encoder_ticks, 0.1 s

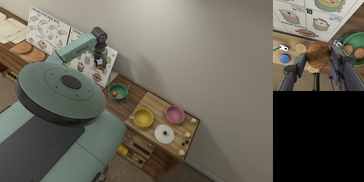R joints -92 112 70 102 64 103 -32, 591 258 210, 0 1 -100, 24 -97 -1, 44. Torso joints 553. Base. Camera -34 -275 1037, 57 21 -79, 52 -84 15
1005,3323,2845,3210,2777,3222,1689,44,553,0,0,2048

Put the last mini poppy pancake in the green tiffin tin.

1059,3328,2823,3240,2752,3229,1623,43,551,0,0,2048
